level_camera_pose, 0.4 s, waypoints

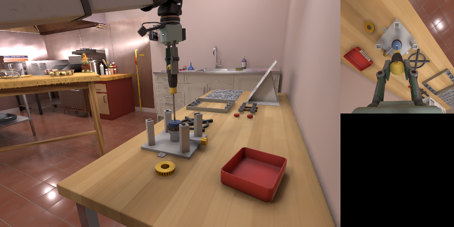R 5 36 651, 0 100 0, -34 0 94, 32. Base. Camera 311, -1 28 96, 100 4 0
R501509413500600500466500594032 B500500500

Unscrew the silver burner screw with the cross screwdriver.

R501510412500600500401500514000
